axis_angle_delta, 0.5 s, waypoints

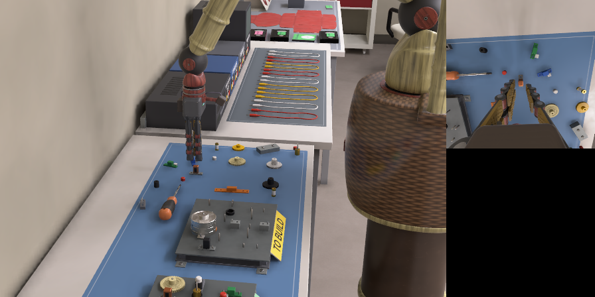R 633 66 74, -1 1 -100, 19 -98 -1, 25. Base. Camera -22 1661 847, 31 -86 -41, -94 -34 0

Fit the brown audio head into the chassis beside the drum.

position: 0.0 -0.1 -4.4; rotation: -0.57 -0.70 -0.43 1.2
